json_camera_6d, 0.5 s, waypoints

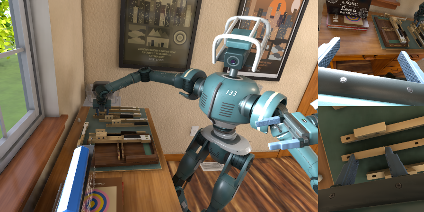R -377 51 1276, -19 65 73, 98 4 22, 51. L 337 88 600, -94 22 25, 13 -46 88, 110. Base. Camera 631, 11 -92 -39
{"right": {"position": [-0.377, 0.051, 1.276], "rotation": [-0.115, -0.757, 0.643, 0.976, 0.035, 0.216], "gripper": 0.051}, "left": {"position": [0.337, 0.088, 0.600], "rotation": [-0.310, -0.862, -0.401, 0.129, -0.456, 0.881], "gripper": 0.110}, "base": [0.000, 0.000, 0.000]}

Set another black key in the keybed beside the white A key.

{"right": {"position": [-0.364, -0.011, 1.226], "rotation": [-0.115, -0.757, 0.643, 0.976, 0.036, 0.216], "gripper": 0.040}, "left": {"position": [0.337, 0.088, 0.600], "rotation": [-0.310, -0.862, -0.401, 0.129, -0.456, 0.881], "gripper": 0.110}, "base": [0.000, 0.000, 0.000]}
